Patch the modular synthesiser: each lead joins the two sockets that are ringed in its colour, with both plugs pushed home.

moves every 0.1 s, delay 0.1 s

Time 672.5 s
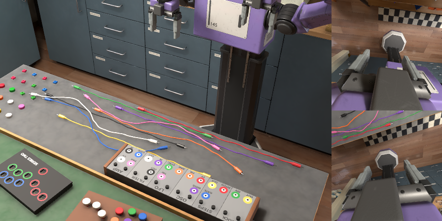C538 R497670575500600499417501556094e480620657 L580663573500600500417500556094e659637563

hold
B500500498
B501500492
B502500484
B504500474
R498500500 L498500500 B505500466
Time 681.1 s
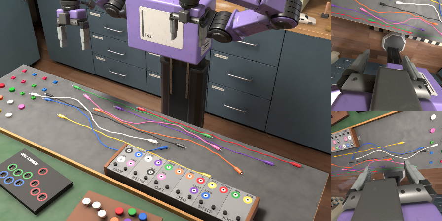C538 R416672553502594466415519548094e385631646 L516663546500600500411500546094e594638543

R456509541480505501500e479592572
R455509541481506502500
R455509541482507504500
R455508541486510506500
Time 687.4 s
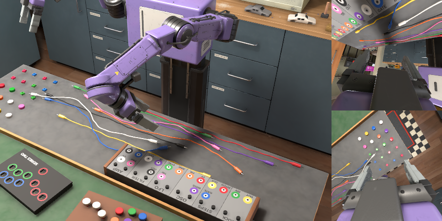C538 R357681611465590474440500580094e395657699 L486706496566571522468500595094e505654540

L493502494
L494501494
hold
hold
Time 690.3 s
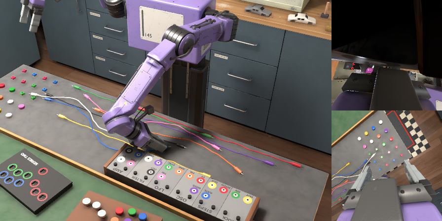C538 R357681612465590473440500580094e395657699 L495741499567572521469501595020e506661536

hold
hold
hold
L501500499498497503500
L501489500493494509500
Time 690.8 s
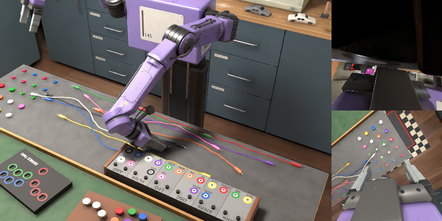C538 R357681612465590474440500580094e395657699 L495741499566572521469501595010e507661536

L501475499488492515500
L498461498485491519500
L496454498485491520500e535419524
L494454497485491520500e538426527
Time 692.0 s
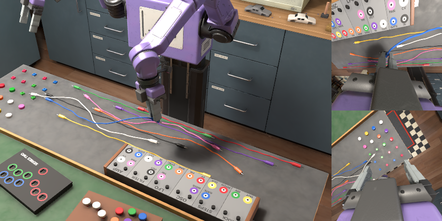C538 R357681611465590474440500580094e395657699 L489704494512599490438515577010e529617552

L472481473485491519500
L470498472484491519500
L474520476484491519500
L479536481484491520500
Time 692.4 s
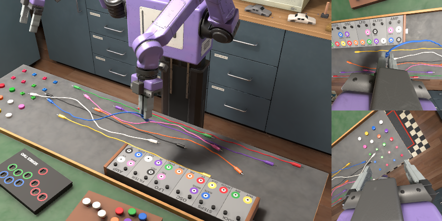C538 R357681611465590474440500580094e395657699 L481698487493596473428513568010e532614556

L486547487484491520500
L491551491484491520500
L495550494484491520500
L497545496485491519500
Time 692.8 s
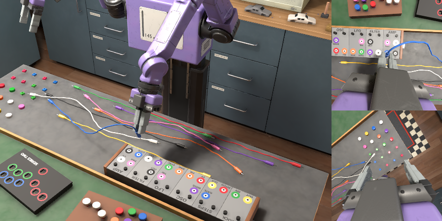C538 R357681611465590474440500580094e395657699 L476712482476586455419508558010e528615557

L498536498487492517500
L498527498489494513500
L499517498493496508500
hold
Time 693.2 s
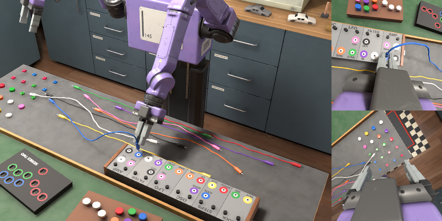C538 R357681611465590474440500580094e395657699 L475723482466574441414500550010e518619558

hold
hold
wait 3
L499504499
L500506499499500501500
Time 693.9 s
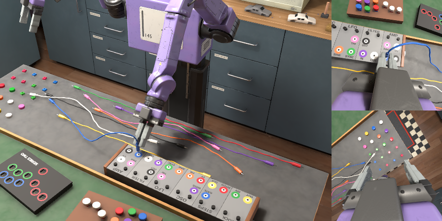C538 R357681611465590474440500580094e395657699 L475724482466572440413500549010e515621558

L500508499
L500509499
L499509499
L499509499
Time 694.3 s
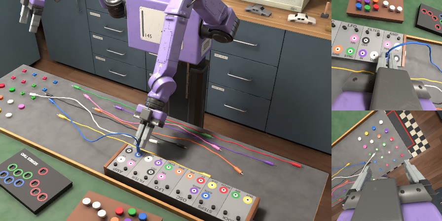C538 R357681611465590474440500580094e395657699 L476726482465571439413499549010e514621558

L499507498
hold
hold
hold
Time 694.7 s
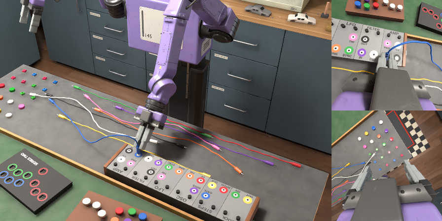C538 R357681611465590474440500580094e395657699 L476727482465571439413499549010e514623557

hold
L499504498
L499506499
L499508499
L499509499
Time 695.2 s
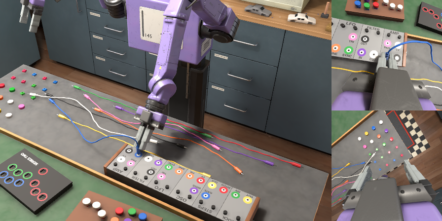C538 R357681611465590474440500580094e395657699 L476728482465571439413499549010e513623557

L499511499
L500512500
L500513500
L500513500e503496503
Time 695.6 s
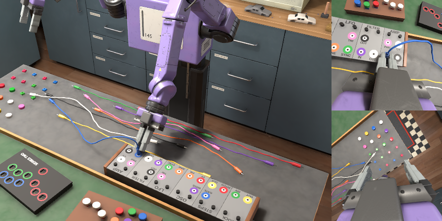C538 R357681611465590474440500580094e395657699 L476729482465570438413499549010e512624557

L500515500e504496501
L500518500e505496500
L501520501e504497499
L501523501e503499499
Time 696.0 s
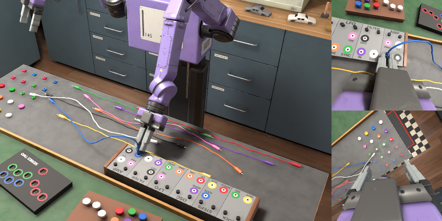C538 R357681612465590473440500580094e395657699 L476729482464568436413499549010e513624556

L501525501504501497500e502500499
L501527501e501501499
R499502493 L499505495501500500500e503491510
Le503490511
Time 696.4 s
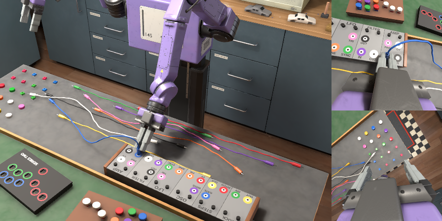C538 R357681613465590473440501580094e395657699 L476729482463566435413500549010e513625555

R499502493
hold
hold
hold
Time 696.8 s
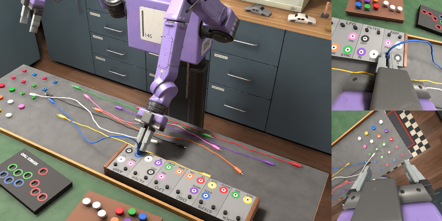C538 R357681612465590474440500580094e395657699 L476729482463567436413499549010e513624555

L499503496
L499501496e505490508
Le506490508
hold
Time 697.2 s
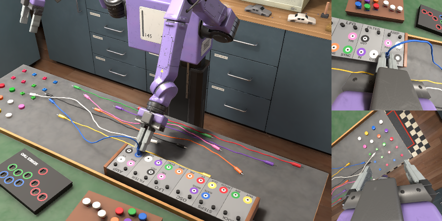C538 R357681611465590474440500580094e395657699 L476729482463568436413499549010e514624555

hold
hold
hold
L499501496499500500510
hold
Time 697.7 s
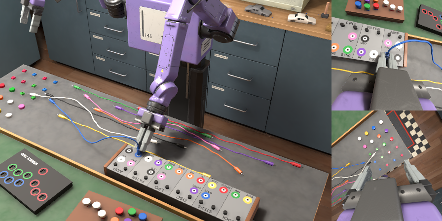C538 R357681611465590474440500580094e395657699 L476729482463568436413499549010e514624555

hold
hold
Le508490506
Le517488498
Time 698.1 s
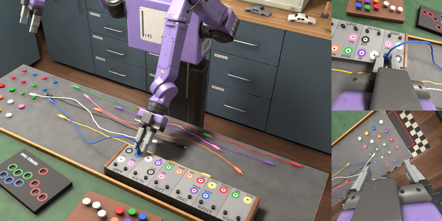C538 R357681611465590474440500580094e395657699 L476729481463567436413499549020e514624555

Le527488490
Le534489485
L499502498e539491482
Le542494480
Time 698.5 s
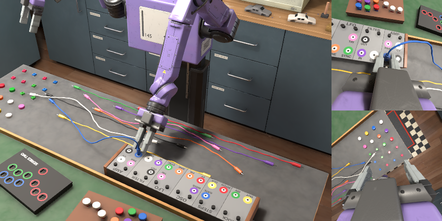C538 R357681611465590474440500580094e395657699 L476729481463567436413499549020e520623550

Le545497479
Le548501477
Le551505476
Le554511475
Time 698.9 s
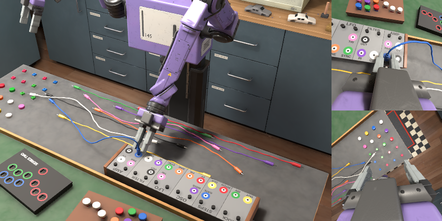C538 R357681611465590474440500580094e395657699 L476729481463567436413499549020e531624542

L500500499501500501500e556514476
L502495505506498505500e556509486
L504487513512495510500e555499497
L505478525516493514500e553487510
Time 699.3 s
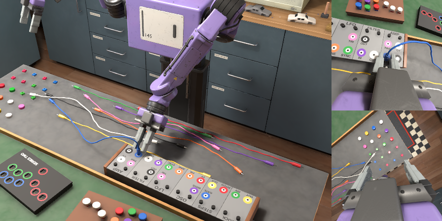C538 R357681611465590474440500580094e395657699 L476729482463568437412497548020e546630533

L503470536518492516500
L496468544518491517500
L489469547518489516500
L479475548518488515500
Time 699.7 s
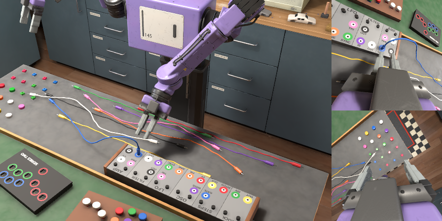C538 R357681611465590474440500580094e395657699 L477720492456571446411474538020e560627536

L471479547519487514500
L464484545519487513500
L460487543520486512500
L457491541520486511500
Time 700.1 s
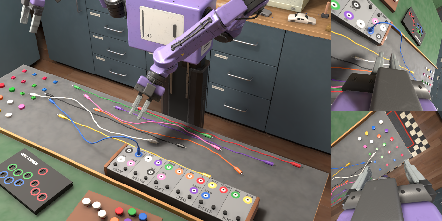C538 R357681611465590474440500580094e395657699 L469712507451574453413454518020e562624539

L454493539521486510500
L451495537521486508500
L450497535522487507500
L449500534523488506500
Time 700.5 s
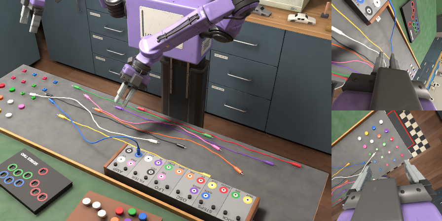C538 R357681611465590474440500580094e395657699 L455709520449577462418443493020e553625537

L448501533523488506500
L447502532524489505500
L447503531524490504500
L447504530525491504500
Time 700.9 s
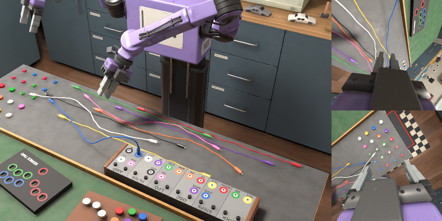C538 R357681611465590474440500580094e395657699 L439708532449582475425443468020e541629535

L447506529525491504500
L448508529525492504500
L448510528525493504500
L449512528526494505500
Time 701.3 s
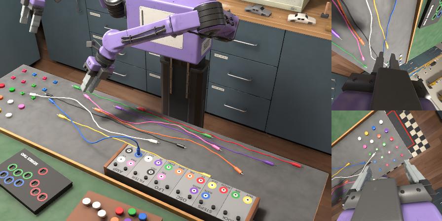C538 R357681611465590474440500580094e395657699 L423710542447585493431452445020e529639532

L449515527526494505500
L450520526526494505500
L452524525525495505500
L455530524525495506500
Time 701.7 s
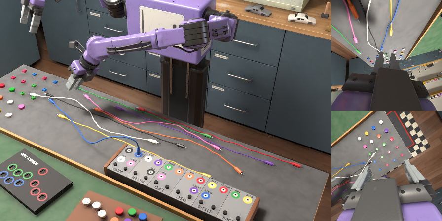C538 R357681611465590474440500580094e395657699 L407714551443581513438468429020e517653531

L459535521525496507500
L466539516525496507500
L474540511524496507500
L482536506521496507500
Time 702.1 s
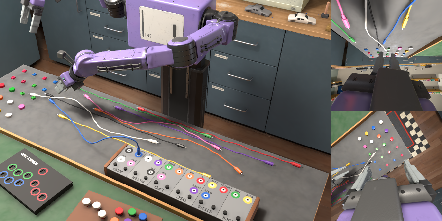C538 R357681611465590474440500580094e395657699 L394723559437571532443486419020e509672533

L489530502517497506500
L494520499511498504500
hold
hold
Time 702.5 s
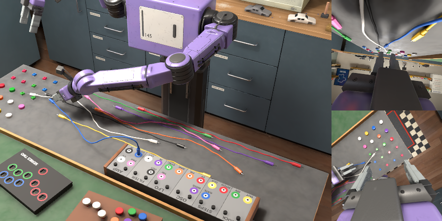C538 R357681611465590474440500580094e395657699 L390733562432559543446500416020e508687535

L497503497
hold
hold
L486506506500503501500
L475511513500507501500
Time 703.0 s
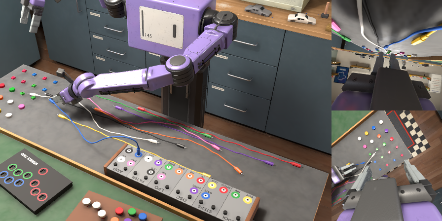C538 R357681611465590474440500580094e395657699 L390734561431558544446500416020e508689535

L470516518
L472518515
L481519509
L489517503499500500500
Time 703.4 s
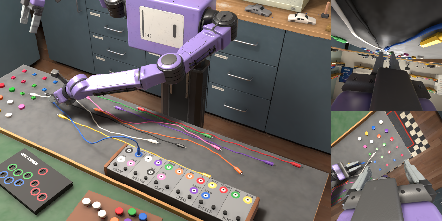C538 R357681611465590474440500580094e395657699 L382737567434557548441500419020e500692545

L494513499
hold
hold
L496503497500500500480
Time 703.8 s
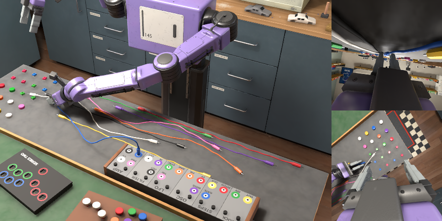C538 R357681611465590474440500580094e395657699 L381741568434557548441499419020e497694549

hold
R499500498
hold
hold
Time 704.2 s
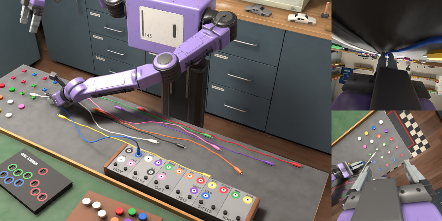C538 R357681611465590474440500580094e395657699 L381741568433557548441499419010e497694549

hold
hold
L497493497494498500500
L500482496487497500500e511465474
L507468492482496501500e518446464
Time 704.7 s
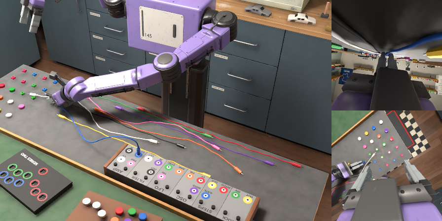C538 R357681611465590474440500580094e395657699 L381740568433559546442497419010e497694548

L516460487480495501500
L527458480480496502500
L536458475480496502500
L543462470480496503500
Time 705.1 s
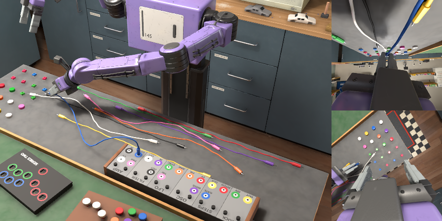C538 R357681611465590474440500580094e395657699 L386728564430566528447478418010e503677538

L546466466480496503500
L549470464480497504500e542413501
L550474463480498504500e543419508
L552478463480499504500e547432508
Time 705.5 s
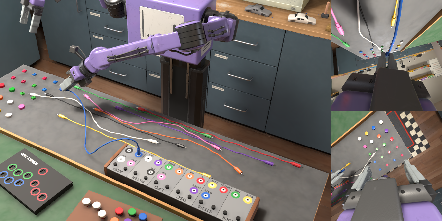C538 R357681611465590474440500580094e395657699 L402716554426567510452457424010e516654532

L554481463480499504500
L554483463480500504500
L554484462479501505500
L554485461479502505500
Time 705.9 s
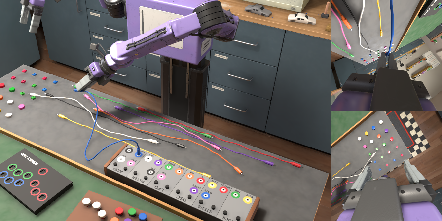C538 R357681611465590474440500580094e395657699 L419710543423564495455439435010e531637532

L554486460479502506500
L554487460479503506500
L554488460480504505500
L554489460480506504500
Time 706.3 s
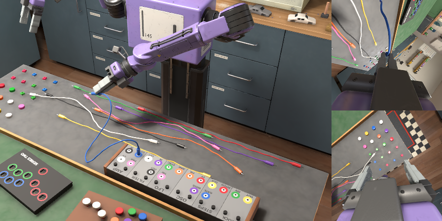C538 R357681611465590474440500580094e395657699 L438705531419556483457423452010e552638528

L554490459480507503500
L554491459480509501500
L554491458481510500500
L553491457481511498500
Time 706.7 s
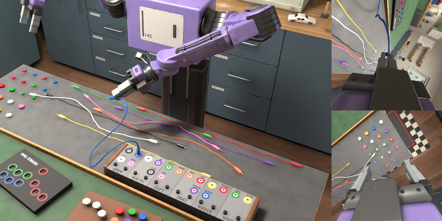C538 R357681611465590474440500580094e395657699 L456702519415549479457414473010e573640530

L553492456482511496500
L553492455483511494500
L553493454484511492500
L552493452485511489500
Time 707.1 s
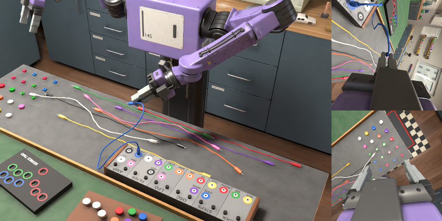C538 R357681611465590474440500580094e395657699 L473699507415548481452413496010e587636539

L552493450485511487500
L552493449485510486500
L552493447486509485500
L550494446486508484500
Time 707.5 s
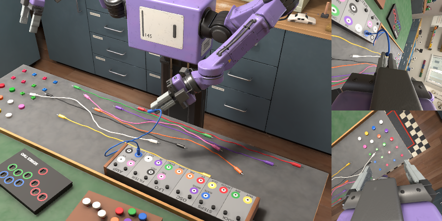C538 R357681611465590474440500580094e395657699 L490696493419556483442420516010e589629547

L549494444487507483500
L546495442487506483500
L544496441487505483500
L540499438487505482500
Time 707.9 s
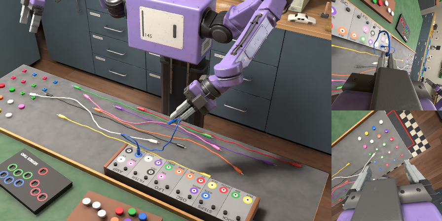C538 R357681611465590474440500580094e395657699 L506694477428567481431434531010e585625548

L537502437486504482500
L534508436487503482500
L532516437486502482500
L528528441486502482500
